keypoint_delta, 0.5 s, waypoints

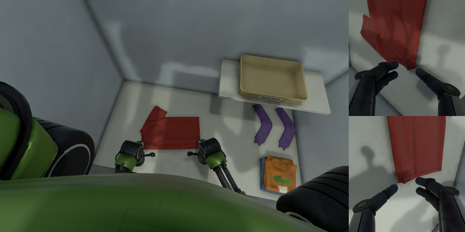R 148 886 185, -2 87 50, -2 -50 87, 35, tips 0 -27 145, 12 25 146, -12 25 146. L -182 887 176, -1 87 50, 2 50 -87, 34, tips 0 26 146, 12 -25 146, -12 -25 147. Base. Camera 967, 0 92 40, 100 0 0

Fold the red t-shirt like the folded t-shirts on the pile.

R497510670501508457500531457t500500500i500500500m500500500 L546501705490507466509522472t500500499i500499500m500500500 B500500500
